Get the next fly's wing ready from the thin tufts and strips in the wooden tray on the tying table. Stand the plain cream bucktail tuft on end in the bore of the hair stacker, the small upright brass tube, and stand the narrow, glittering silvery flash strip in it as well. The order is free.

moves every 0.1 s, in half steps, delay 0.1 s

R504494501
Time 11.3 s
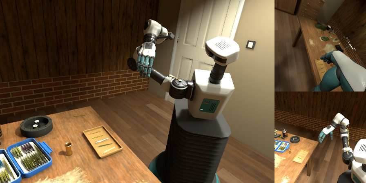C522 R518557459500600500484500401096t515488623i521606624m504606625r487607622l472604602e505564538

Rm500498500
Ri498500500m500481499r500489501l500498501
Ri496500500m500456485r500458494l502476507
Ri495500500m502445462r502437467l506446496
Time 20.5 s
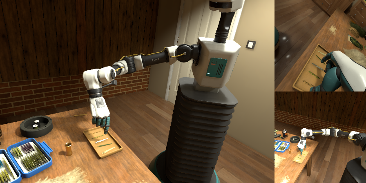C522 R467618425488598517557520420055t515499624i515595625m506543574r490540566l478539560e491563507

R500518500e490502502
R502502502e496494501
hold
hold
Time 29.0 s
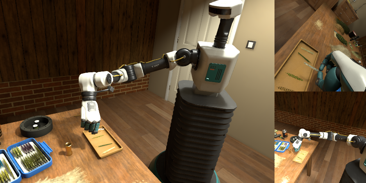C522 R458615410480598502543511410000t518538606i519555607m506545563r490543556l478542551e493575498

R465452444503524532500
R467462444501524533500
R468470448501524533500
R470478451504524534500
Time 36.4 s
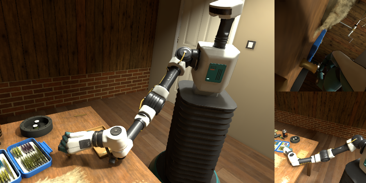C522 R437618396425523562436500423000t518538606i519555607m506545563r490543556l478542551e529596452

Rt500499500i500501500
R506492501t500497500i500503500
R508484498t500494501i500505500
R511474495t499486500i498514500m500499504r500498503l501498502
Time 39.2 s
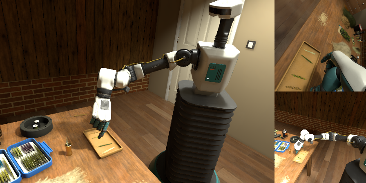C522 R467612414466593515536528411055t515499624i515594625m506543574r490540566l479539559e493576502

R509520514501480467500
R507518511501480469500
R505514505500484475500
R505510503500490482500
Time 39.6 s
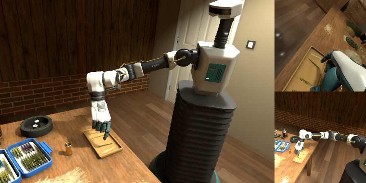C522 R469617416485598513554519418055t515499624i515594625m506543574r490540566l479539559e492573501

R505504503502494489500
hold
hold
hold
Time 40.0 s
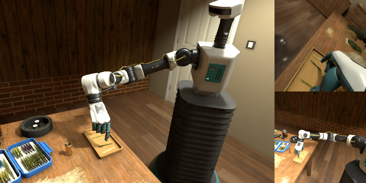C522 R469618416491599513558516420055t515499624i515594625m506543574r490540566l479539559e494576498

R502514502
R502532502
R502538502
R500528502
R501518504
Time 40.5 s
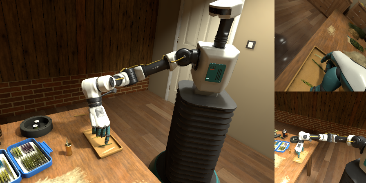C522 R469624416491599513558516420055t515499624i515594625m506543574r490540566l479539559e495579497

R501508504498500502500
R498502511
R491496516
R486494522
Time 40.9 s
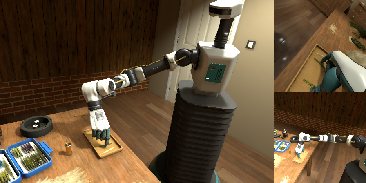C522 R469627417490599512558516420055t515499624i515594625m506543574r490540566l479539559e495580498

R486496522
R487496524
R489496523
R495492513
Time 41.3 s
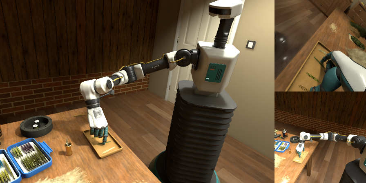C522 R466627421490599512558516420055t515499624i515594625m506543574r490540566l479539559e493575502

R501490504
R507482496
R512476489
R526474471
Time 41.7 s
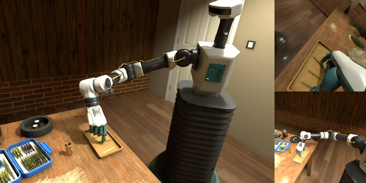C522 R465626422490599512558516420055t515499624i515594625m506543574r490540566l479539559e492573503

R540480452
R546490442
R544502443
R531514464
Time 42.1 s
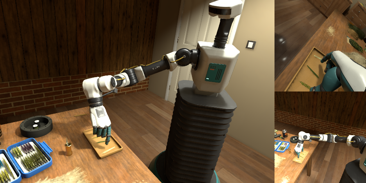C522 R471622413490599512558515420055t515499624i515594625m506543574r490540566l479539559e496581495

R513520487
R501516504
R499508506
R496502511
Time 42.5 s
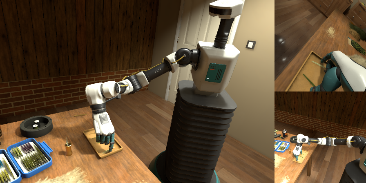C522 R475626408490599512557516420055t515499624i515594625m506543574r490540566l479539559e500587490

R491498516
R488496521
R487494524
R487496524
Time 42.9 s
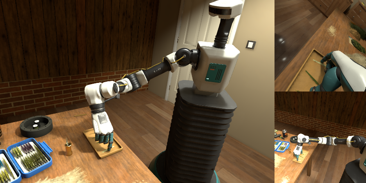C522 R473627411490599512558516420055t515499624i515594625m506543574r490540566l479539559e499585493

R486494522
R493494514
R501490504
R507482496
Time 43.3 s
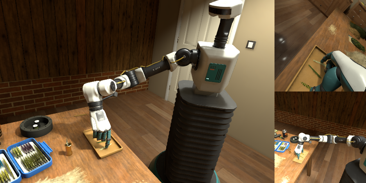C522 R470627415490599512557516420055t515499624i515594625m506543574r490540566l479539559e496581497

R509476494
R507482496
hold
hold
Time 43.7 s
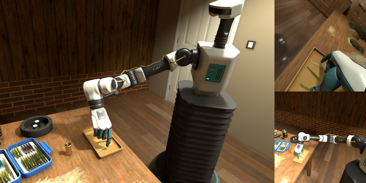C522 R471624414490599512558516420055t515499624i515594625m506543574r490540566l479539559e496581496

hold
hold
R502494498500498498500t500504500i500495499
R503492493497496497500t501508495i500488487
R503492487495494497500t500512488i500487485
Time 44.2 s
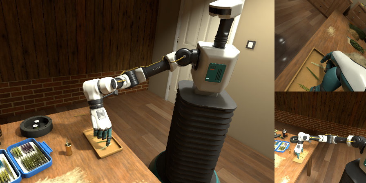C522 R471624413491599512558515420051t515501624i515591625m506543574r490540566l479539559e496581495

R503494485493494495500t501512483i501489485
R502494483494492493500t501510487i502490493
R502494481494492493500t502512492i502490497
R504496481493492495500t501510497i502489499
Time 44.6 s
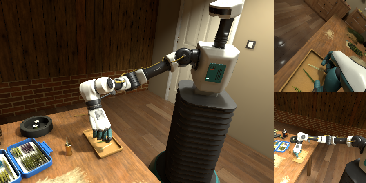C522 R471623409495600508563509423027t516517608i516574608m506543574r490540566l479539559e498583491

R502496483493492495500t501511499i501489500
R502496483493492495500i500495500
R502496481493492495500t500505500i500496500
R505496485495492495500i500499500
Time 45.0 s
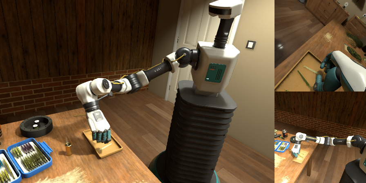C522 R471623405498600502567503426010t517529606i518563608m506543574r490540566l479539559e499584485

R504496491t500499499i501494498m500500499r500500499
R503496497498498498500t500499500i500499500m500500501r500500501
Rt501503499i501496499m500501500r500501500
Rt501510496i502492496m500500498r500501498l500501498
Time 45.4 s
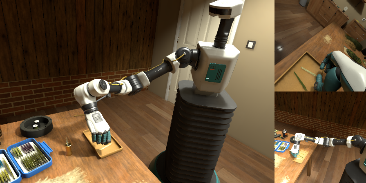C522 R472623403500600500570500428008t517529606i518560607m506543574r490540566l479539559e501584480

Rt500502500i500499500m500501500r500500499l501500500
Ri499504502m500500501r500499501l500500501
R502504500t499497503
R502518498500496500500t500499501r500500501l500500501
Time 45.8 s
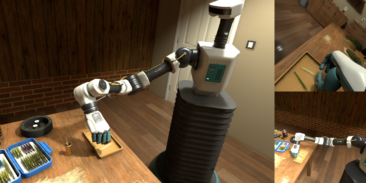C522 R472623403500600500570500428004t518533606i518559607m506544574r490540566l479539559e501584481

R502532498
R502538498500494502500
R502534500
R502528500
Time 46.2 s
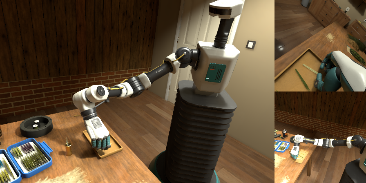C522 R471631402500600500572500431005t518533606i518561608m506544574r490540566l479539560e503586477

R502522502
R502516502
R503512503
hold
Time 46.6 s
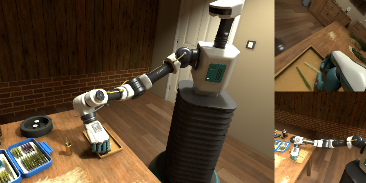C522 R471634402500600500572500431005t518533606i518561607m506544574r490540566l479539560e504587476

R503508503
Ri499501502
Rt500500501
hold
Ri499502503
Rt500499501
hold
Rt500504501i500497502
hold
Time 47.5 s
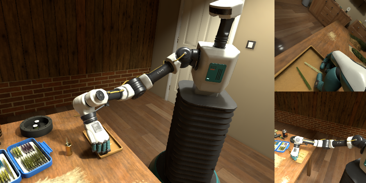C522 R472634402500600500572500431004t518533606i518560607m506544574r490540566l479539560e504587475

R501508504i500496501
Rt500502500i500496501
Ri500496501
R501506506t500501500i500496501
